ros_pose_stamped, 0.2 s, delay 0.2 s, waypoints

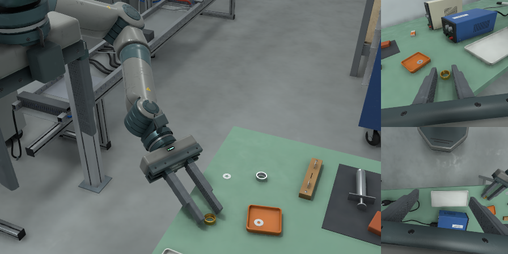R 520 58 331, -1 2 -100, 2 100 1, 121. L 595 332 21, 86 -30 -41, -33 -94 0, 35. Camera 931 -216 691, -46 67 -58, 83 56 -1
right_pose: {position: {x: 0.5196, y: 0.0578, z: 0.3308}, orientation: {x: -0.010, y: -1.000, z: -0.008, w: 0.007}}
right_gripper: {position: 0.1210}
left_pose: {position: {x: 0.5955, y: 0.3318, z: 0.0212}, orientation: {x: 0.828, y: -0.141, z: 0.535, w: 0.089}}
left_gripper: {position: 0.0352}

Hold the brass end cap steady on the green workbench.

right_pose: {position: {x: 0.5277, y: 0.1038, z: 0.2875}, orientation: {x: -0.156, y: -0.967, z: -0.148, w: 0.136}}
right_gripper: {position: 0.0965}
left_pose: {position: {x: 0.5977, y: 0.3471, z: 0.0651}, orientation: {x: 0.830, y: -0.136, z: 0.533, w: 0.091}}
